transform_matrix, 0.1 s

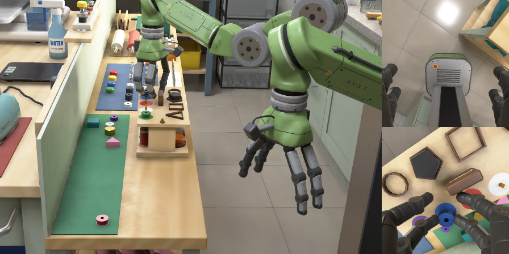R 259 -589 120, 0 1 -100, 87 49 1, 31, tips 18 -24 147, 18 23 146, -18 18 147, -18 -17 147. L 387 38 162, 0 0 -100, 0 -100 0, 126, tips 18 74 147, 18 -74 147, -18 -74 147, -18 74 147. Base. Camera 1023 626 636, -55 -74 -40, -81 58 4
right matrix: -0.492 0.871 0.004 0.259 0.871 0.492 0.007 -0.589 0.004 0.006 -1.000 0.120; gripper: 0.031; thumb: 0.018 -0.024 0.147; index: 0.018 0.023 0.146; middle: -0.018 0.018 0.147; ring: -0.018 -0.017 0.147
left matrix: 1.000 0.000 -0.002 0.387 0.000 -1.000 0.001 0.038 -0.002 -0.001 -1.000 0.162; gripper: 0.126; thumb: 0.018 0.074 0.147; index: 0.018 -0.074 0.147; middle: -0.018 -0.074 0.147; ring: -0.018 0.074 0.147
base: 0.000 0.000 0.000

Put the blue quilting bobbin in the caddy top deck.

right matrix: -0.491 0.871 0.005 0.258 0.871 0.491 0.006 -0.589 0.003 0.007 -1.000 0.113; thumb: 0.018 -0.023 0.147; middle: -0.018 0.010 0.144; ring: -0.018 -0.010 0.145
